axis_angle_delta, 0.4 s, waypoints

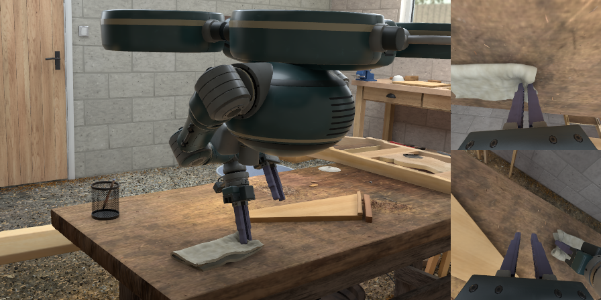R 160 -226 819, -56 20 -81, -7 96 28, 22. L 146 -65 739, -39 17 -91, -14 -98 -13, 7. Camera -660 1008 1253, 62 -75 -20, -77 -64 4

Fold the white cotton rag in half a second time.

right position: 0.0 0.0 0.0; rotation: -0.02 -0.12 0.99 0.1
left position: 0.1 0.4 2.2; rotation: -1.00 -0.08 0.03 1.1; gripper: 0.0
